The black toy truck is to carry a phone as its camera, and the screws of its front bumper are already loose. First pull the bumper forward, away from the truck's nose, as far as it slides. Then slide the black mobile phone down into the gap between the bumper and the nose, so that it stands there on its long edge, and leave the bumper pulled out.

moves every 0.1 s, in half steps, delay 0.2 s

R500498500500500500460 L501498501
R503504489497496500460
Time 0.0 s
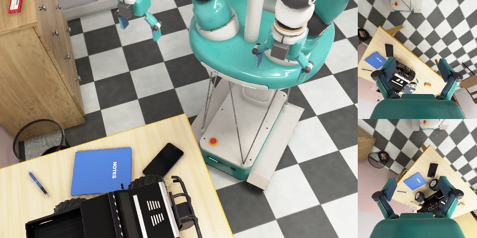C557 R459676435500600500586500449096e475627505 L544669388500600500586500449096e595626437

R507514470493492502460
R510526446487486502500
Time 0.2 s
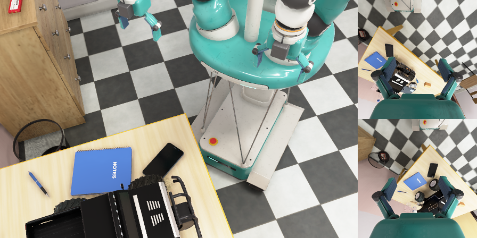C557 R459676435500600500586500449096e475627505 L544669388500600500586500449096e595626438

R514536425484480502500
R517542416482476502460
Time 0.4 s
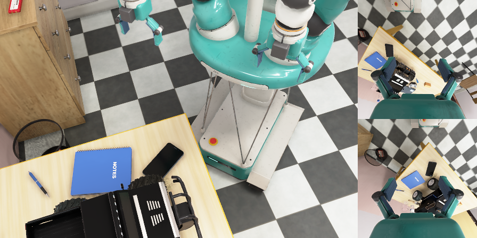C557 R460678431500600497588499453095e475627503 L544669388500600500586500449096e595626438

R517542413479476502460
R517542416479476502460
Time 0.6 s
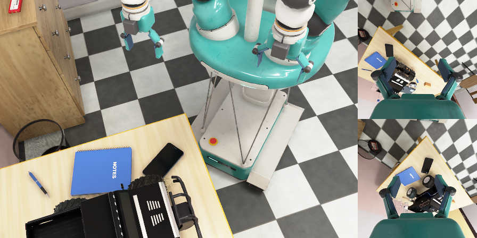C557 R461683422500600491592497460074e475628499 L544669388500600500586500449096e595626438

R517542416479476502460
R517542413479478502462
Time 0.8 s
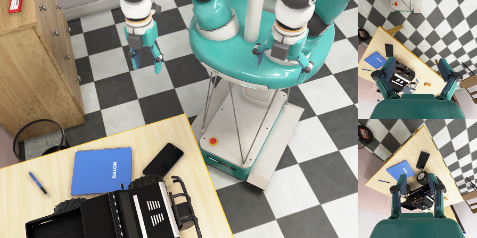C557 R463688412500599483595495469045e475629494 L544669388500600500586500449096e595626438

R517540413479478502500
R515540415479476502500
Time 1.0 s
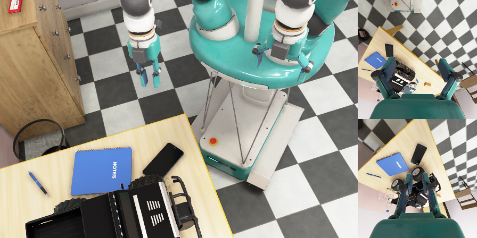C557 R464693403501597476597494478016e475631489 L544669388500600500586500449096e595626438

R515542415479476502500
R515542415480476503500
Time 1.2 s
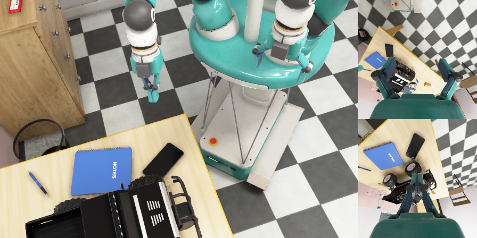C557 R466698393503595469599493487000e475634483 L544669388500600500586500449096e595626438

R518540415480476503500
R517540416479478502500
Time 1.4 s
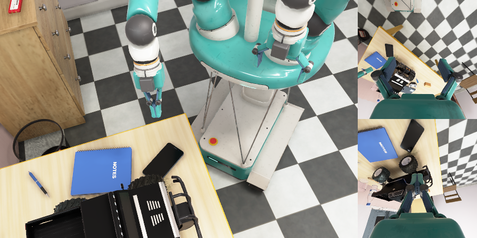C557 R468703384505593463600493497000e474637477 L544669388500600500586500449096e595626438

R515542418479478502500
R514544422479478502500
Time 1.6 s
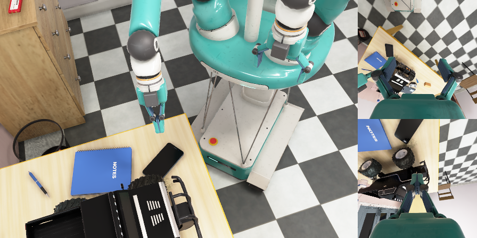C557 R469706377507591459600494504000e475642471 L544669388500600500586500449096e595626438

R517546428479478502500
R513542443483482503500
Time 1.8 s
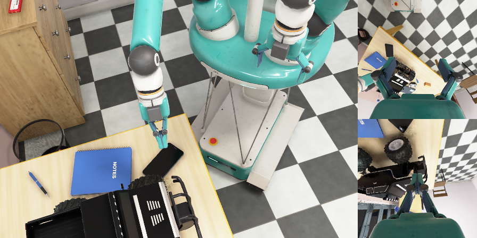C557 R471713365511587452599496515000e475647465 L544669388500600500586500449096e595626438

R509536462487486502500
R507522479492490500500
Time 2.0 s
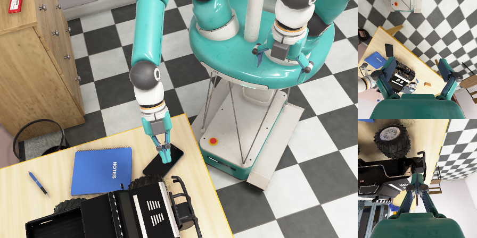C557 R473718358514583447597498523000e474653460 L544669388500600500586500449096e595626438

R503508494
hold
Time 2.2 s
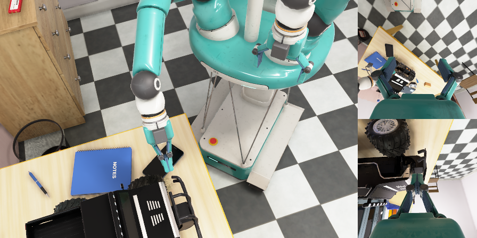C557 R474722354516582445596500528000e474657456 L544669388500600500586500449096e595626438

hold
hold
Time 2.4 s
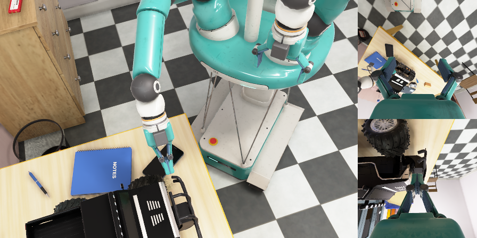C557 R474723354517581444596500529000e474658456 L544669388500600500586500449096e595626438

hold
hold
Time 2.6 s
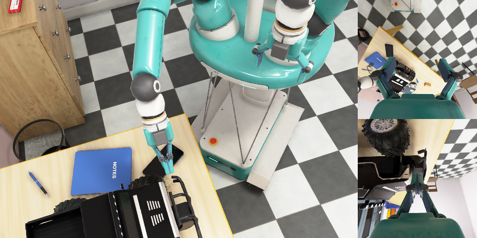C557 R474723354517581444596500529000e474658456 L544669388500600500586500449096e595626438

R501494501
hold
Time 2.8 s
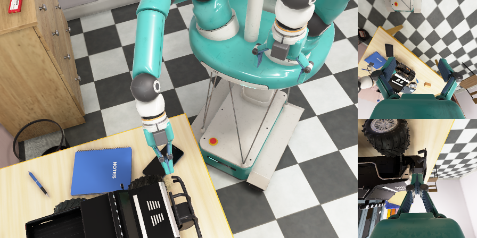C557 R474723354517581444596500529000e474658456 L544669388500600500586500449096e595626438

hold
R503500500
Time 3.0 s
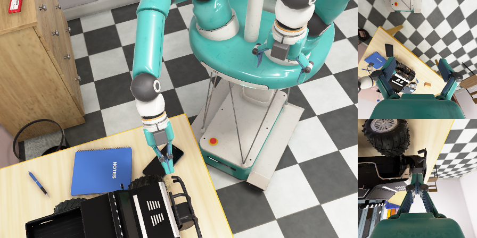C557 R474722354517581444596500529000e474658456 L544669388500600500586500449096e595626438

R504508493
R505520486
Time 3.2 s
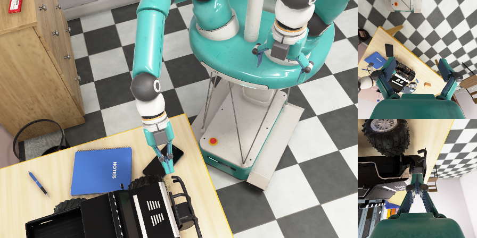C557 R474722354517581444596500529000e474658456 L544669388500600500586500449096e595626438

R507532479
R508538474
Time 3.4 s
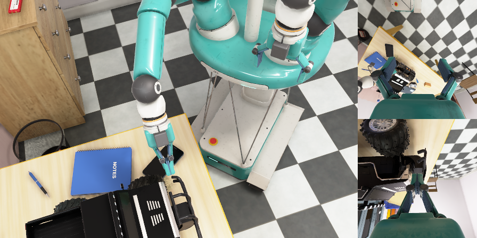C557 R474724353517581444596500529000e474659455 L544669388500600500586500449096e595626438

R509538473
R508536474
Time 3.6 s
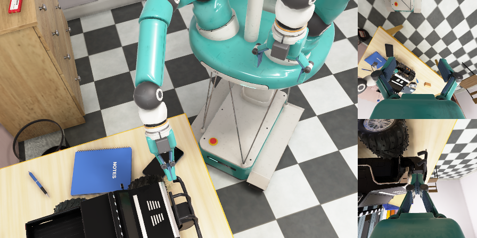C557 R475728350517581444596500529000e475662453 L544669388500600500586500449096e595626438

R508532477
R508528480
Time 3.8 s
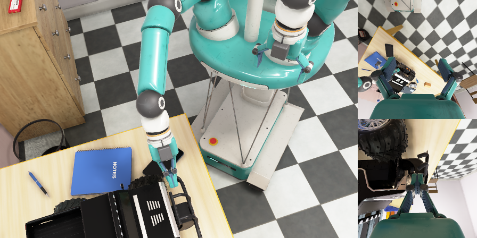C557 R476733347517581444596500529000e476667449 L544669388500600500586500449096e595626438

R508522483
R507516487499500501513
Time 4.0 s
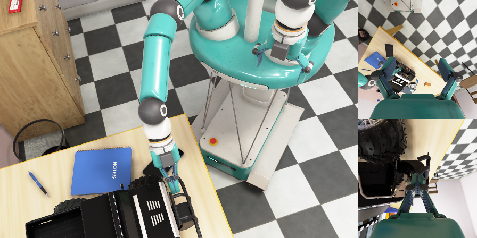C557 R477736344517581444596500529000e477671447 L544669388500600500586500449096e595626438

R507506496
R509500503499500499519
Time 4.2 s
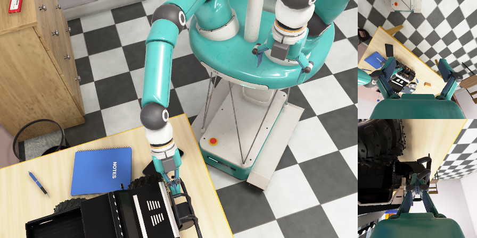C557 R478739342517581444596500529000e478675445 L544669388500600500586500449096e595626438

R509496503
R509496503500500500511
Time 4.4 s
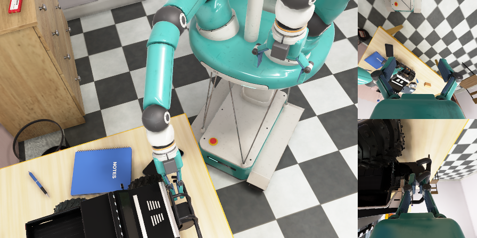C557 R478740342517581444596500529013e478676444 L544669388500600500586500449096e595626438

hold
R503496503
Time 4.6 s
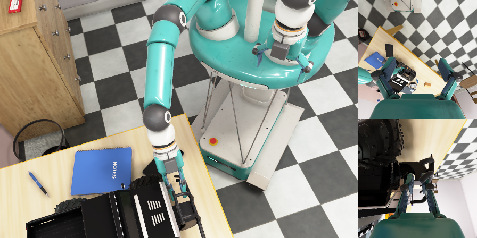C557 R479740342517581443596500529020e478676444 L544669388500600500586500449096e595626438

hold
hold
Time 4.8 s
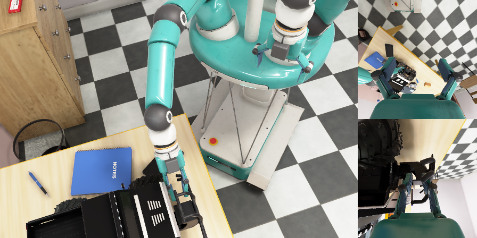C557 R480740342517581443596500529027e479675445 L544669388500600500586500449096e595626438

hold
R501496501501500499490
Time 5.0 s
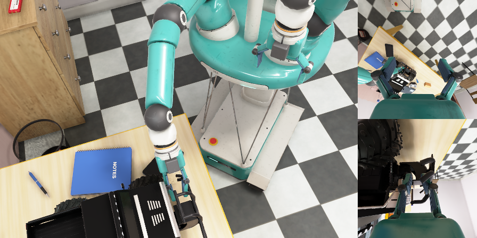C557 R480740342517581443596500529027e479675445 L544669388500600500586500449096e595626438

R501496501501500499490
R501496501500498500490
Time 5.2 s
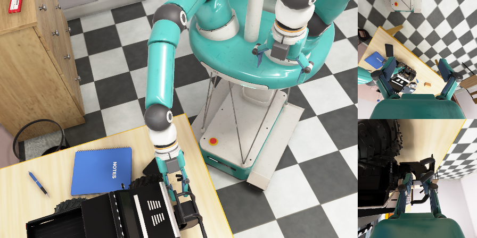C557 R480740342517581443596500529027e479675445 L544669388500600500586500449096e595626438

hold
R500498503500500500492
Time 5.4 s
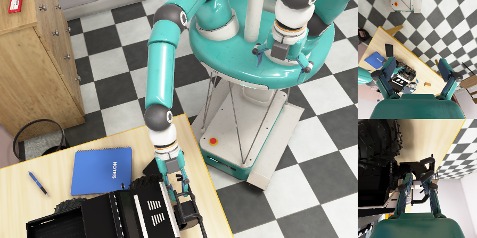C557 R480740342517581444596500529024e479675445 L544669388500600500586500449096e595626438

hold
hold
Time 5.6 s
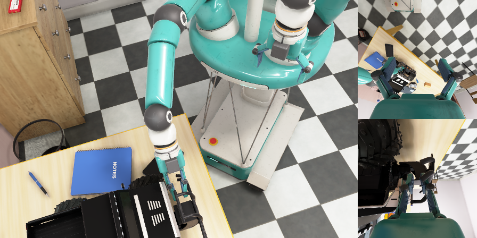C557 R480740342517581444596500529017e479675444 L544669388500600500586500449096e595626438

hold
R499490504 L494506497503500506460
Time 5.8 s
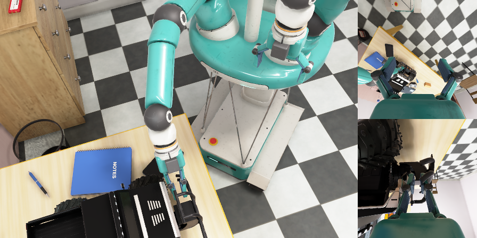C557 R480740343517581444596500529013e479675445 L544669388500600500586500449096e595626438

R496476513 L486520492507498518460
R492462526 L476538485515496534460
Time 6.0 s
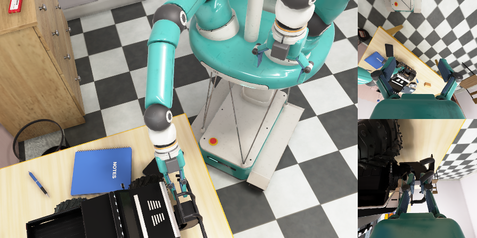C557 R480740343517581444596500529013e479675445 L544669388500600500586500449096e595626438

R491450536 L470554479521496545460
R485456547508512497540 L463562475524496550460
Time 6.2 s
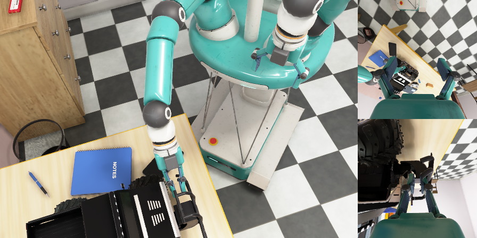C557 R479737344517581444596500529013e478673446 L542672387490599504586511450087e595626437

R478480560521530495540 L460564475525494552465
R474502564531544494540 L460564472525494552500
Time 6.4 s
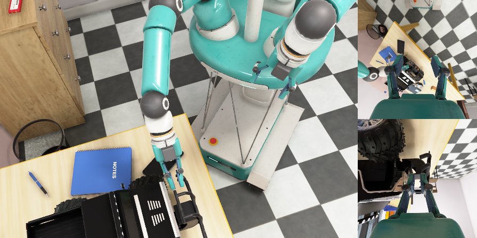C557 R478731349516581444596500528013e477666449 L538679384473595513583530453060e597627435

R476518563537552494540 L460562472524494553500
R474526561538554495540 L461562474524494553500
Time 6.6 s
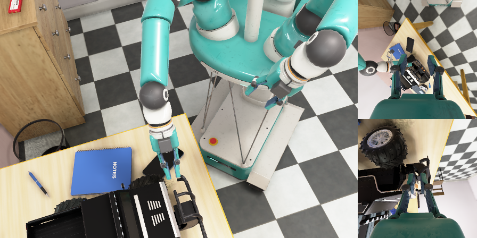C557 R475731356511586450599495514016e476661453 L534686381455587521576550458045e598629431

R474528561538554495540 L463562472525494555500
R476530563538556492539 L463560472525494555500
